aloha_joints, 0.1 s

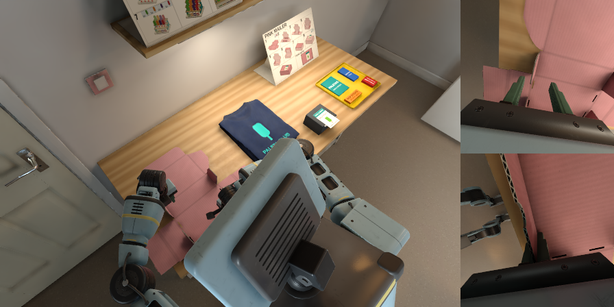R joints 108 25 -94 109 79 -83 -5, 433 -56 29, 1 3 -100, 100 0 1, 3. L joints 116 17 -86 65 87 -93 48, 619 116 116, -1 0 -100, 0 -100 0, 50. Torso joints 393. Base. Camera 162 177 1090, 41 -36 -84, -66 -75 0
[2.017, 0.302, -1.497, 1.138, 1.516, -1.620, 0.834, 0.45, 1.889, 0.430, -1.647, 1.902, 1.372, -1.457, -0.082, 0.02, 0.393, 0.000, 0.000, 0.000]

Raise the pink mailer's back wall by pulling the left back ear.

[1.997, 0.294, -1.501, 1.110, 1.502, -1.601, 0.814, 0.45, 1.890, 0.425, -1.648, 1.894, 1.378, -1.462, -0.087, 0.00, 0.393, 0.000, 0.000, 0.000]
